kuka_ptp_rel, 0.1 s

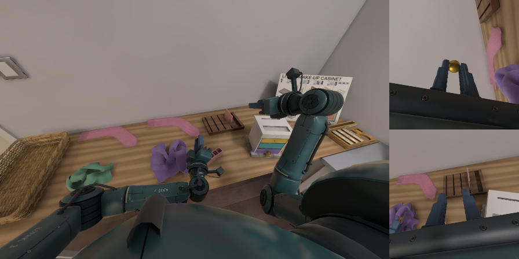R joints 20 12 30 132 31 -103 165, 464 -364 306, 84 7 -54, 8 -100 0, 29. L joints 47 3 -98 92 -44 -78 157, 462 -134 166, 96 -30 -1, 13 47 -87, 20. Torso joints 456. Base. Head -15 44. Camera 108 -21 588, 70 -19 -69, -26 -97 0

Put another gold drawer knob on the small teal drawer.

R: PTP_REL {A1 0.03, A2 -0.01, A3 -0.14, A4 -0.02, A5 -0.12, A6 0.01, A7 0.05}
L: PTP_REL {A1 0.01, A2 0.07, A3 0.02, A4 0.02, A5 0.01, A6 0.05, A7 0.06}
L: GRIP(0.0)
SET_base({forward -5.9, left -15.1, turn_left 0.00})
